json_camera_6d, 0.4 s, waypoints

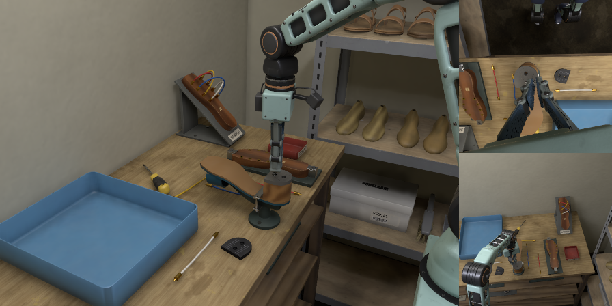R 109 21 992, 1 89 45, -24 44 -86, 7. Base. Camera 657, 0 -89 -45
{"arm": {"position": [0.109, 0.021, 0.992], "rotation": [0.971, 0.101, -0.219, -0.241, 0.443, -0.864], "gripper": 0.007}, "base": [0.000, 0.000, 0.000]}

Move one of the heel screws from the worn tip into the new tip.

{"arm": {"position": [0.063, 0.058, 0.965], "rotation": [0.969, -0.114, 0.220, 0.247, 0.434, -0.866], "gripper": 0.000}, "base": [0.000, 0.000, 0.000]}
